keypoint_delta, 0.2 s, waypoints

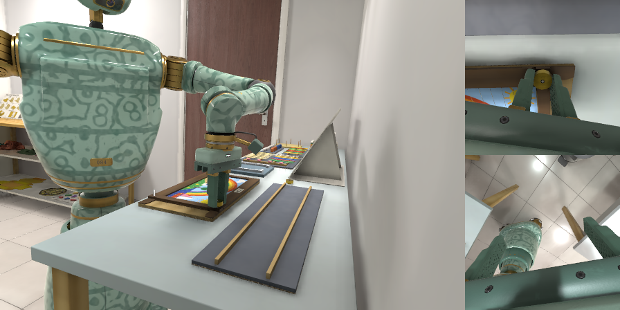R -509 -85 303, 0 100 0, -88 0 -48, 110. L -24 205 606, 0 100 0, -59 0 -81, 23. Base. Camera 240, 1 16 99, 100 -5 0

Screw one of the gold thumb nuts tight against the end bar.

R500500500 L500501500493499536509499463 B500500500
